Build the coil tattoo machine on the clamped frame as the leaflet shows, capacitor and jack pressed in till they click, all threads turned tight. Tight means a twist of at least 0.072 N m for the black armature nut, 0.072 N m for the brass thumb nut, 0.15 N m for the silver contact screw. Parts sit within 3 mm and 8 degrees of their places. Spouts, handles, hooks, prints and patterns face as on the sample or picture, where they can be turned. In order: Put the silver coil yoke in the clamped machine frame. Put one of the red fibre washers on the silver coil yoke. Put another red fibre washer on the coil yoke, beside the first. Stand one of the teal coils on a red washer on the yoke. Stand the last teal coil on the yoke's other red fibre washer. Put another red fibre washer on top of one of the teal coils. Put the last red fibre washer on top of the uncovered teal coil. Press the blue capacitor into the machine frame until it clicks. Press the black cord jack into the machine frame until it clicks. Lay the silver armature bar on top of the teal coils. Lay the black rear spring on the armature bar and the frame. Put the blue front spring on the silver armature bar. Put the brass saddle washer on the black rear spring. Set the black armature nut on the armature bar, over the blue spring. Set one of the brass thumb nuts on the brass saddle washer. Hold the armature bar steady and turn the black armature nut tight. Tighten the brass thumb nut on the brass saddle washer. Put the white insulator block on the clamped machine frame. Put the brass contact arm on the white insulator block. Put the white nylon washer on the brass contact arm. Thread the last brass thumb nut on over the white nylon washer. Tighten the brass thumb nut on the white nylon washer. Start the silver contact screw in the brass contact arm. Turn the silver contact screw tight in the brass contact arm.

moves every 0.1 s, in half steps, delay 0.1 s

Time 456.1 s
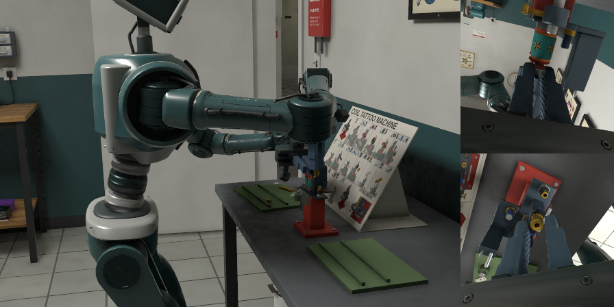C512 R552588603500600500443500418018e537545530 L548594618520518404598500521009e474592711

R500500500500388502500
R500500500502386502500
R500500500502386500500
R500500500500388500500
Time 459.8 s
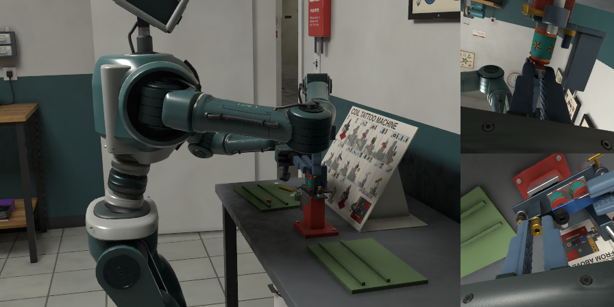C512 R552591603500600500526500597012e537550531 L548594618520518404598500521009e474592711

R500500500500614500500
R500500500500612500500
R500500500500606500500
R500500500500568500500
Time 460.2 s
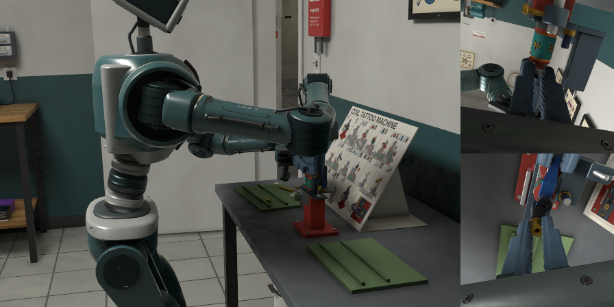C512 R552591603500600500583500556012e537551531 L548594618520518404598500521009e474592711

hold
hold
hold
R500500500500500500510
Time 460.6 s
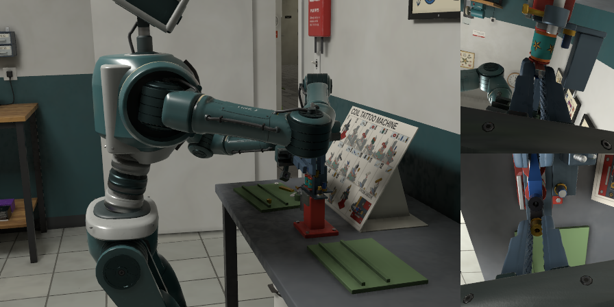C512 R552591603500600501593500538012e537552531 L548594618520518404598500521009e474592711

R500498500500502500506
R500488500e502486500
R500480500498492500500e504468499
R500484500500454500500e504468501
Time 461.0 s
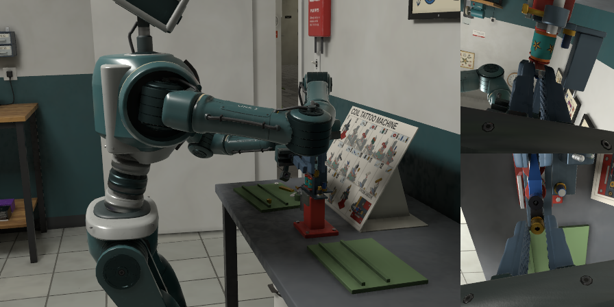C512 R552589603500600500592500539018e537549531 L548594618520518404598500521009e474592711

R500494500500412500500e502480500
R500498500500390500500
R500500500500388500500
R500500500500388500500
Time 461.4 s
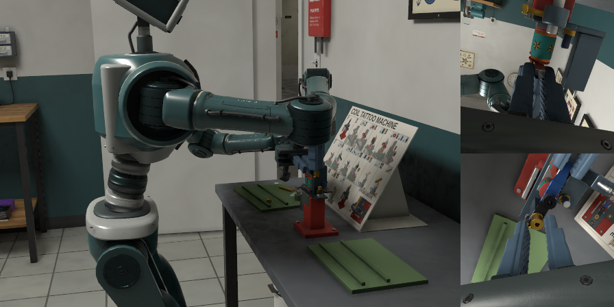C512 R552588603500600500554500584018e537546531 L548594618520518404598500521009e474592711

R500500500500386500500
R500500500500386502500
R500500500500386502500
R500500502500386500500
